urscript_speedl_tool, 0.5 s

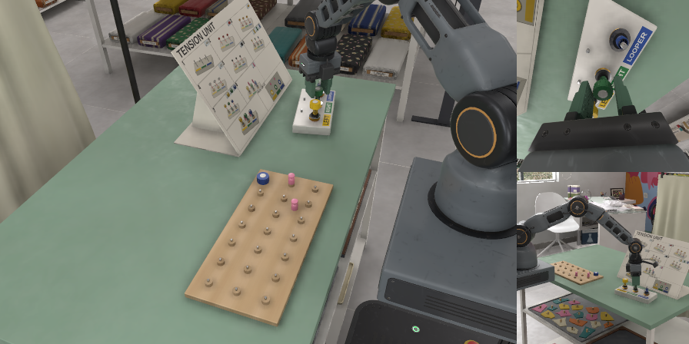R 136 618 1104, -2 100 7, 93 -1 36, 35. Base. Camera 701, -3 63 77, 100 4 0

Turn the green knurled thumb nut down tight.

speedl(in_tool([0.003, 0.001, 0.002, 0.04, -0.11, -1.42]), a=5)
rq_move(161)
set_base([0.000, 0.000, 0.000])
